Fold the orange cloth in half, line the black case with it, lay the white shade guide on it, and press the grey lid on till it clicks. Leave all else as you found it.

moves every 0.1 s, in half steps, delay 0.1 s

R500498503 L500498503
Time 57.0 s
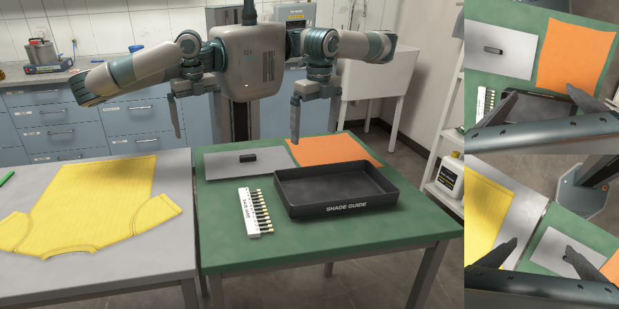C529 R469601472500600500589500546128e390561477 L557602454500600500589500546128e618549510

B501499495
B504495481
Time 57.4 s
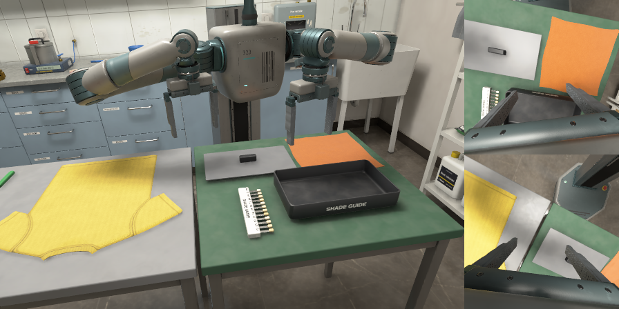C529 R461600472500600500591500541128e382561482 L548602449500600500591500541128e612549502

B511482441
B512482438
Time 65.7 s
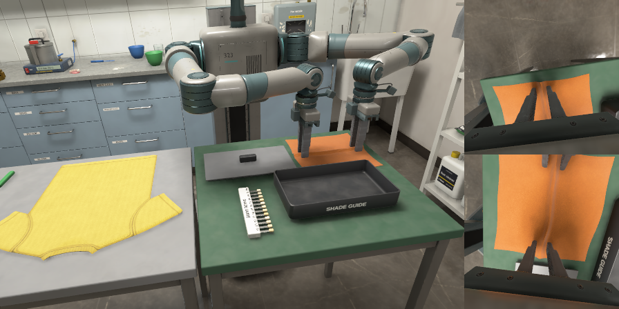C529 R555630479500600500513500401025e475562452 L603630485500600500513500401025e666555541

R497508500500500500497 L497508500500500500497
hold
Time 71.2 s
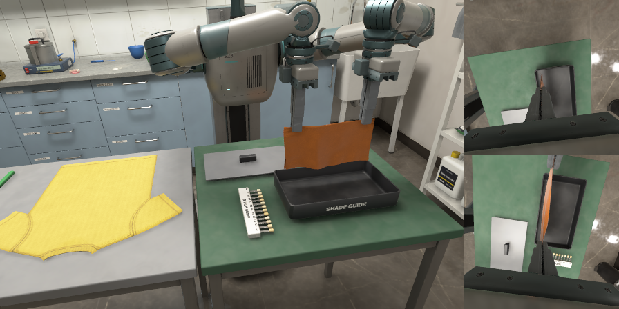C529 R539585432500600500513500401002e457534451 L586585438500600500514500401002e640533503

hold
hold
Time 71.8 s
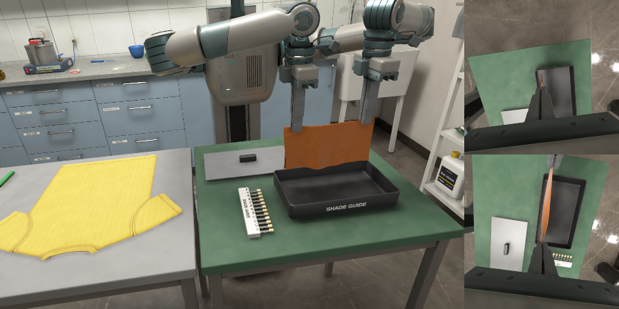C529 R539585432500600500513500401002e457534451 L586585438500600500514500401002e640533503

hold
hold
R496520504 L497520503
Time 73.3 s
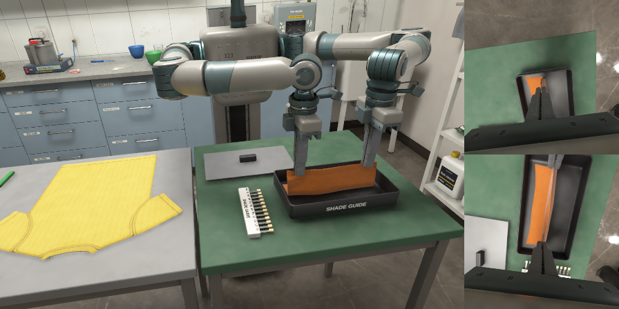C529 R540613418500600501513501401002e462551449 L587614424500600500514500401002e634548494

R505554446 L506552448
R505548449 L506548450
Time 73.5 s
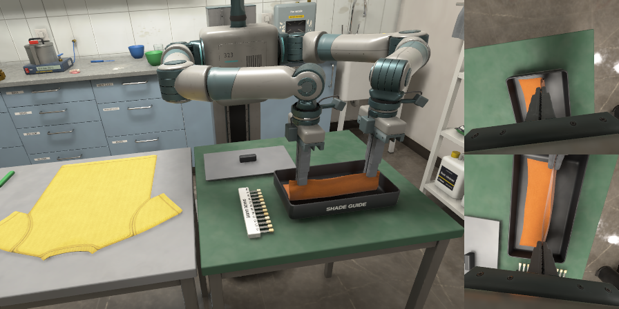C529 R541618413500600500513500401002e464554449 L588618419500600500514500401002e631550492

R503542456 L503542456
R501526470 L502526472
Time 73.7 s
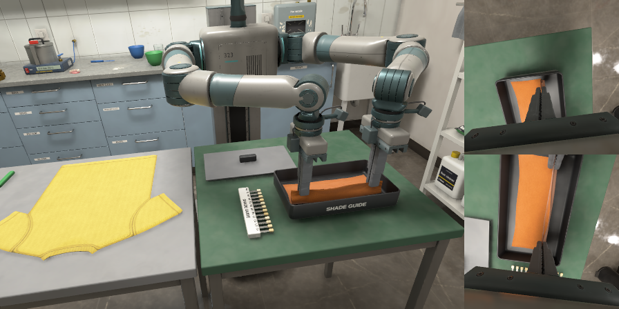C529 R541623408500600500513501401002e467556450 L589623415500600500514500401002e628552490

L500512486
hold
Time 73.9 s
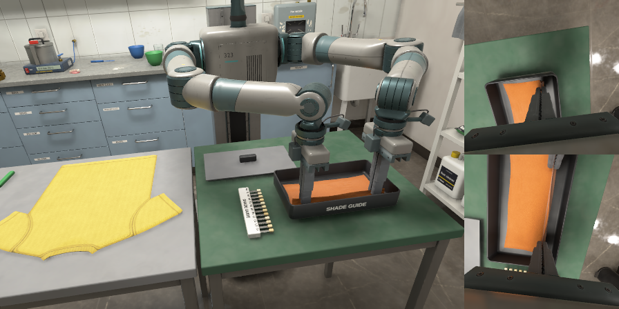C529 R542625406500600500513500401002e469557450 L589625412500600500514500401002e627553489

L499498501
R497500503
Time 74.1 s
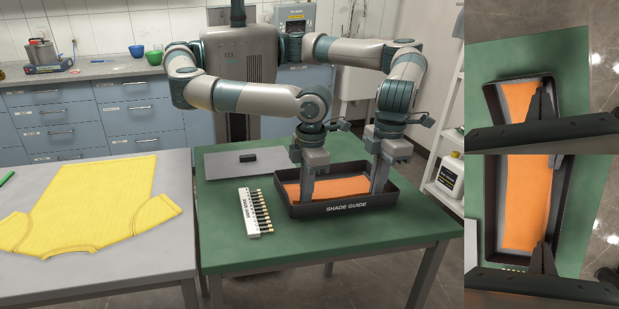C529 R542625405500600500514500401002e469557450 L589625412500600500514500401002e627553489

hold
R497500503500500500516 L499498501500500500516
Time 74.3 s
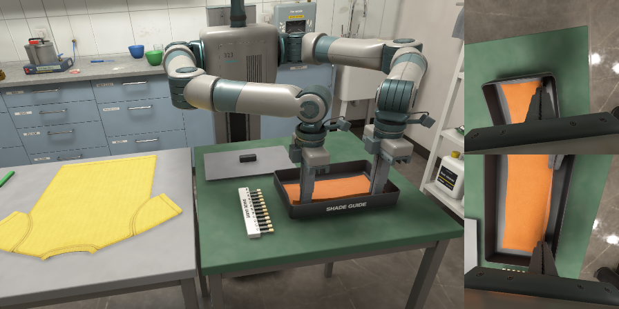C529 R542625405500600500514500401002e468557450 L589625412500600500514500401002e627553489

hold
hold
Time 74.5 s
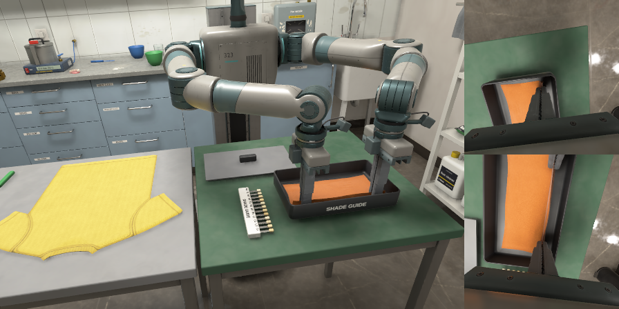C529 R542625405500600500513500401018e468557450 L589626412500600500514500401018e627553489

hold
R499480501 L499480501
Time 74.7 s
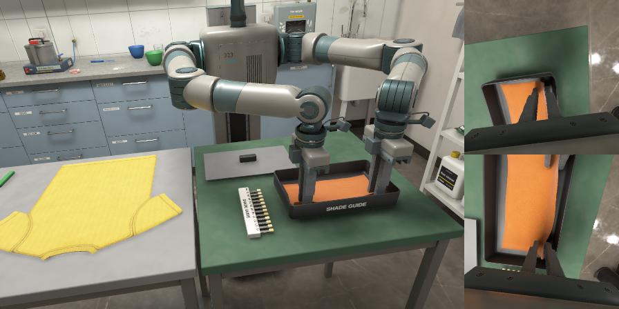C529 R542625406500600500514500401018e468557450 L589626412500600500514500401018e627553489

R499450501 L499450501
R492418511 L490420502500506500500
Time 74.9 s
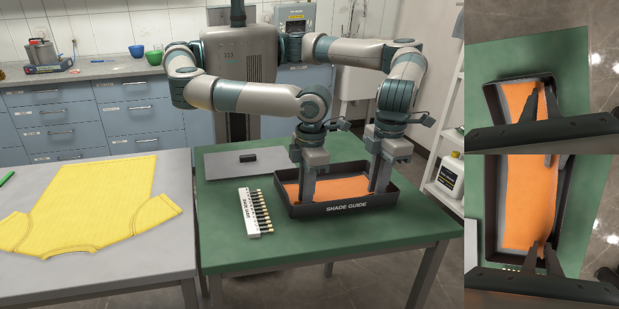C529 R542621405500600500514500401018e469556450 L589621412500600500514500401018e627552489

R479396527 L479404502500516500500
R459404552 L460412501501526499500
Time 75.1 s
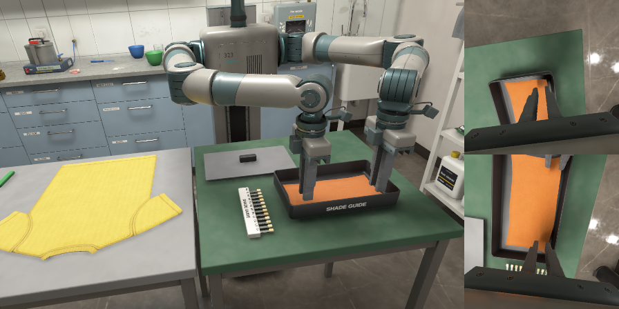C529 R541615407500600500513500401018e466551450 L588615412500600500511500401018e626548489

R438434579 L441434498501536499500
R424466599 L424460496501542499500
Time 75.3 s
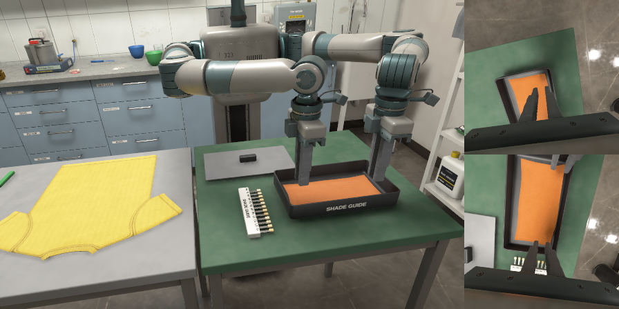C529 R537608412500600499514499401018e459548449 L584609412500600500501500400018e624545487

R416486611 L416480495500546500500
R413496616 L411490495500548500500
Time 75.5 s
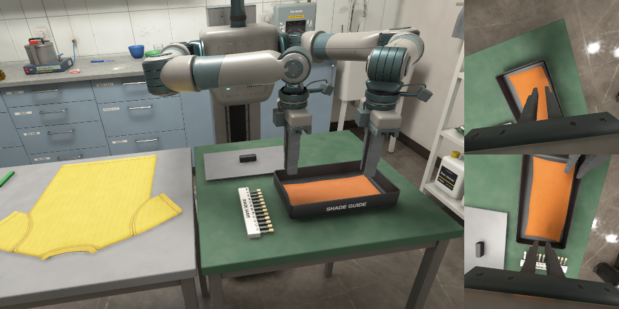C529 R530606421500600499514499401018e449547448 L577607411500600500488500401018e620544485

R413498619 L412494496500548500500
R413500619503502500500 L412498496500548500500
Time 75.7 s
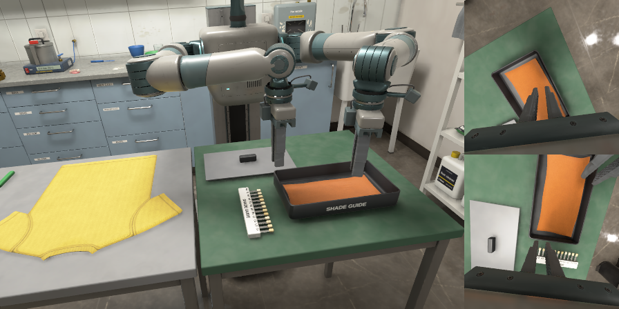C529 R523606431500600499514499401018e439547449 L570606410500600500474501403018e615544482

R415500618 L412498496499548501500
R415500618 L409498496499546501500
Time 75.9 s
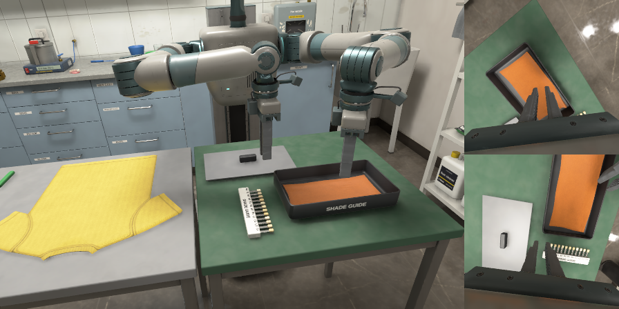C529 R515606440501600498513498401018e431547449 L562606410500600500461501408018e611544480

R416500616 L409498496499546501500
R423500606e427494518 L411498495500546500500
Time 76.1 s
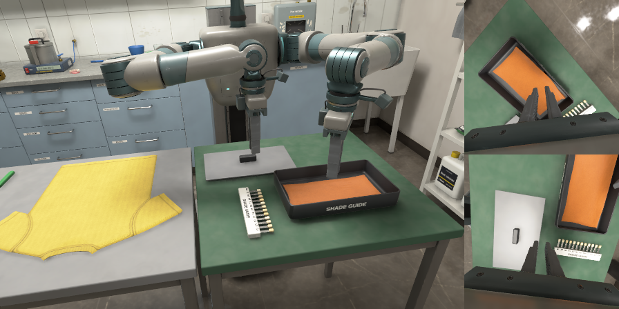C529 R507606452501600499513499401018e424547451 L553606409500600500446500416018e606544478

R434500592e440494517 L412498496500548500500
R452500567 L412498496500548500500
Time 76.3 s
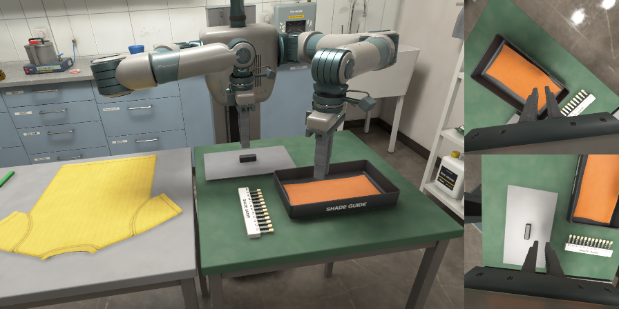C529 R502606458501600499513499401018e418546452 L547606409500600500437501422018e600544475

R473500540 L412498496499548501500
L412500496499546501500
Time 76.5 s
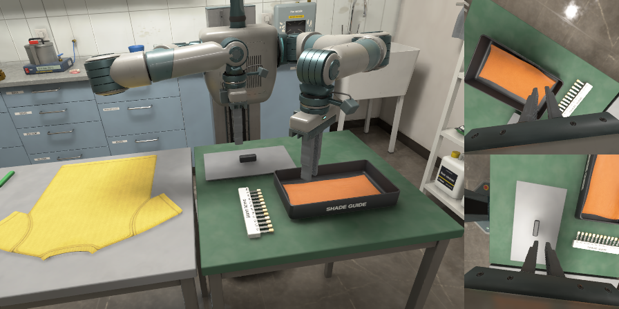C529 R499606462501600499513499401018e415546453 L540606408500600500427501432018e594544474

L414500495499546501500
L414498495499546499500
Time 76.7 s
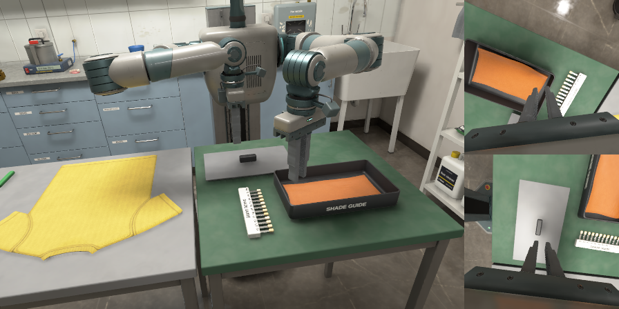C529 R499606463500600500513500401018e415546453 L532606407500600500418500443018e588545472

L412498496499548499500
L412500496499548501500
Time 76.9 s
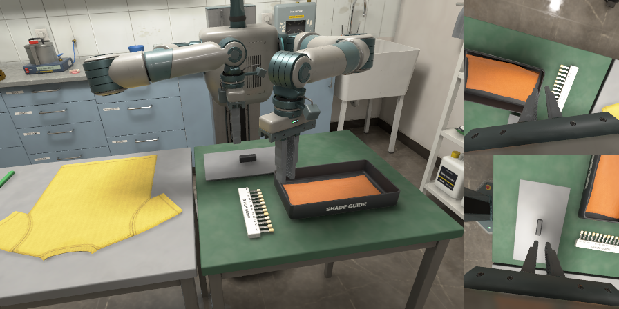C529 R499606463500600500513500401018e415546453 L525606407501600500411501455018e581545471

L414506497499546501500
L425520497499546501500
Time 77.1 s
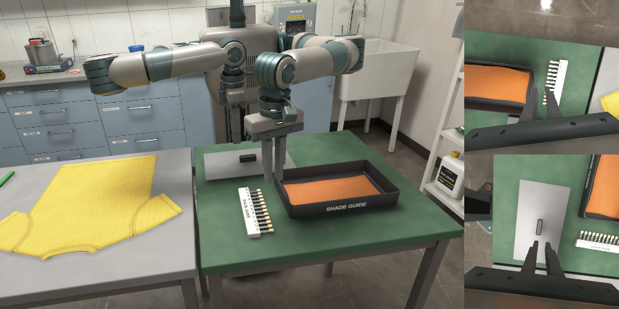C529 R499606463500600500513500401018e415546453 L517607406500600500405500467018e574545470

L441538498499544501500
L462542499500536500500
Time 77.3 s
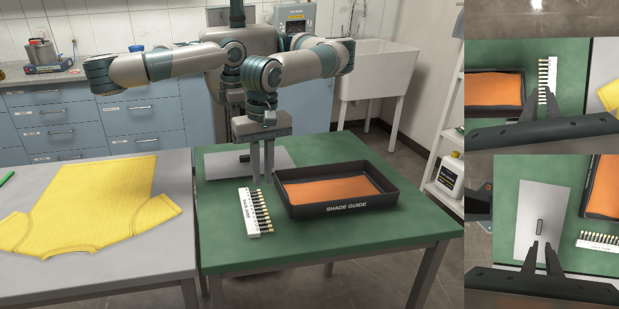C529 R498606463500600500513500401018e415546453 L511611406500600500401500483018e569547469

hold
hold
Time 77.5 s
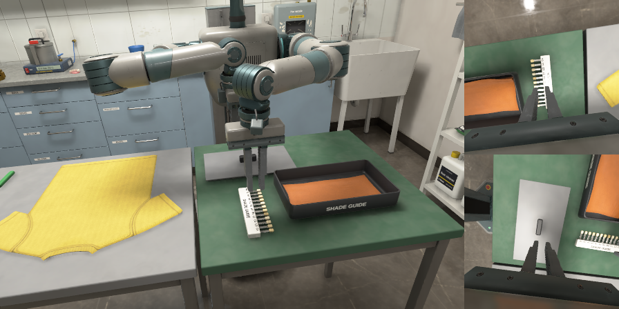C529 R499606463500600500513500401018e415546453 L509613406500600500401500488018e566549469

L500500503
hold
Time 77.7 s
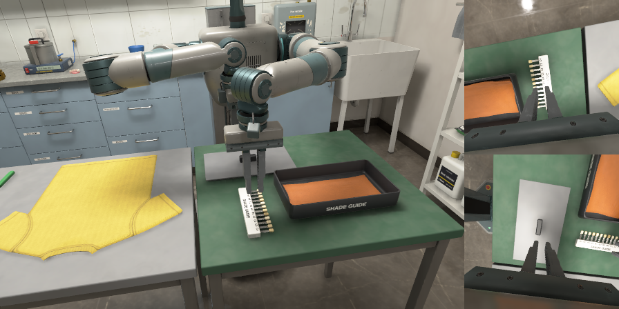C529 R499606463500600500513500401018e415546453 L509613406500600500401500489018e566549469

hold
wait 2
R503498503 L503498503
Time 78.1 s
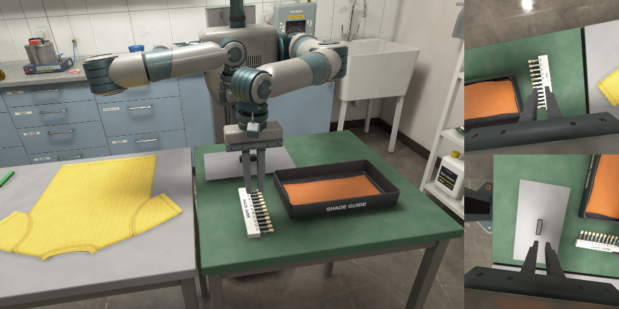C529 R499606463500600500513500401018e415546453 L509613406500600500401500489018e566549469

R504498504 L506498503
hold
L504498504
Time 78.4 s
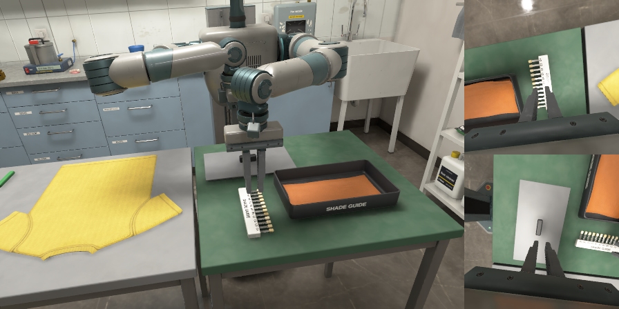C529 R499606463500600500513500401018e415546453 L509613406500600500401500489018e566549469

R503498503
hold
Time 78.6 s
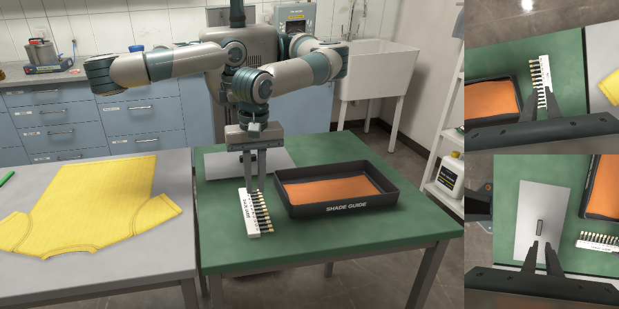C529 R499606463500600500513500401018e415546453 L509613406500600500401500489018e567549469

hold
L501520501499500501540
L501542501499502501540
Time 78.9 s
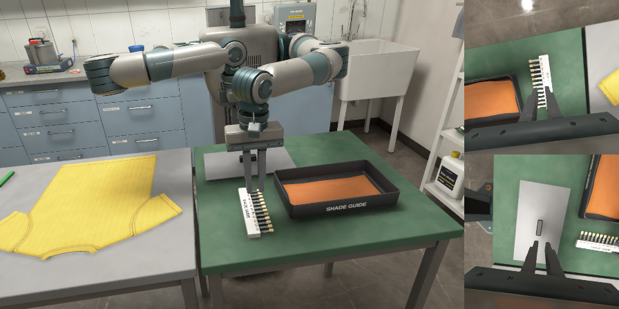C529 R499606463500600500513500401018e416546453 L509613406500600500401500489021e567549469

L501562501500502500540
L500568503500502500526
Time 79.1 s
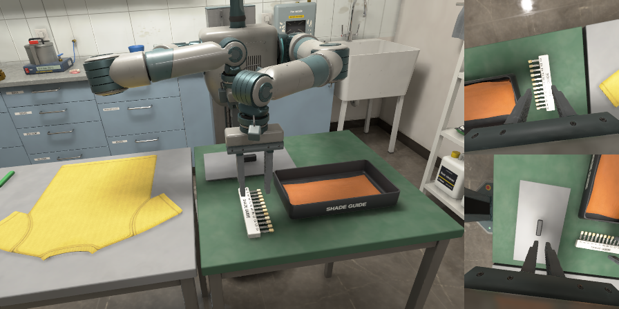C529 R499606463500600500513500401018e416546453 L509618406500600500401500490058e567552469

L500564503
L501556504
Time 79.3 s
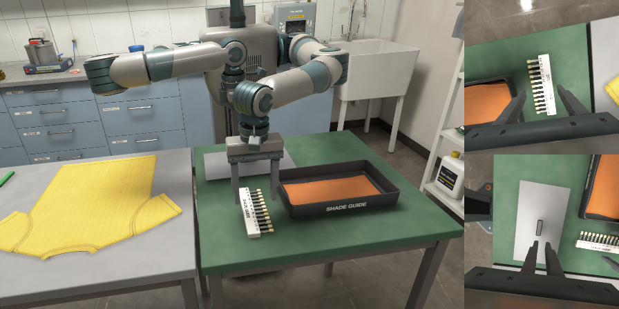C529 R499606463500600500513500401018e416546453 L509624405500600500400500490084e567556469

L503536503
L503518503
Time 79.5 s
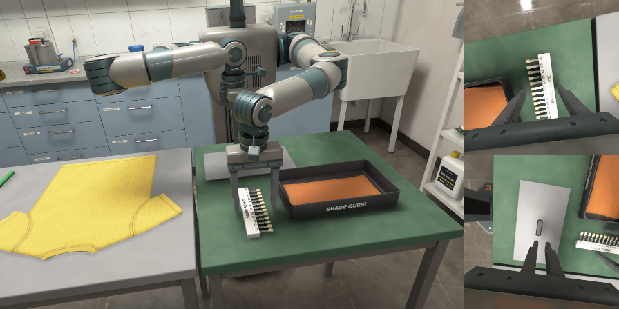C529 R499606463500600500513500401018e416546453 L509629406500600500400500490084e567558469

L503506503
hold
